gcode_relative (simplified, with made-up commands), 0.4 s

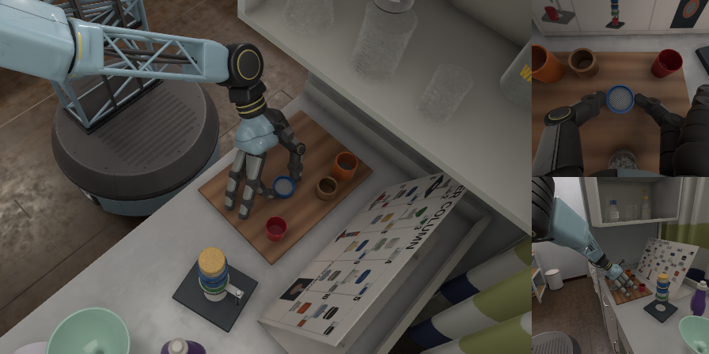R 717 -61 35, 61 -9 -79, -14 -99 1, 45, tips 0 -35 176, 30 123 159, 0 33 178, -30 122 159. Camera 968 -471 909, -28 39 -87, 74 67 6

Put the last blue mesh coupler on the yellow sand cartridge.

G91 G1 X3.7 Y-36.1 Z40.6 A0.0 B-0.1 C-0.5 S29.0
M100 (thumb) 0.0 5.3 -2.1
M100 (index) 0.0 -10.7 7.7
M100 (middle) 0.0 -9.3 -3.6
M100 (ring) 0.0 -8.3 6.1
